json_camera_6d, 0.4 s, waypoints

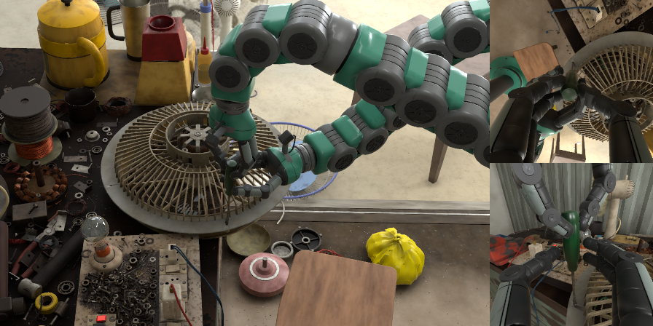R -22 37 1411, -87 29 -40, -49 -62 61, 31, tips 0 -24 145, 12 24 147, -12 24 147. L -27 7 1381, -4 75 67, -85 -37 37, 12, tips 0 15 144, 12 -15 147, -12 -13 146. Camera 1163, 3 -74 -67
{"right": {"position": [-0.022, 0.037, 1.411], "rotation": [0.069, -0.728, -0.682, -0.489, -0.621, 0.613], "gripper": 0.031, "thumb": [0.000, -0.024, 0.145], "index": [0.012, 0.024, 0.147], "middle": [-0.012, 0.024, 0.147]}, "left": {"position": [-0.027, 0.007, 1.381], "rotation": [-0.526, 0.552, -0.647, -0.850, -0.374, 0.372], "gripper": 0.012, "thumb": [0.000, 0.015, 0.144], "index": [0.012, -0.015, 0.147], "middle": [-0.012, -0.013, 0.146]}}

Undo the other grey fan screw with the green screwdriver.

{"right": {"position": [-0.022, 0.038, 1.411], "rotation": [0.069, -0.728, -0.682, -0.489, -0.621, 0.613], "gripper": 0.021, "thumb": [0.000, -0.019, 0.145], "index": [0.012, 0.019, 0.147], "middle": [-0.012, 0.019, 0.147]}, "left": {"position": [-0.027, 0.008, 1.381], "rotation": [-0.529, 0.551, -0.646, -0.848, -0.376, 0.373], "gripper": 0.000, "thumb": [0.000, -0.011, 0.131], "index": [0.012, 0.008, 0.137], "middle": [-0.012, 0.008, 0.136]}}
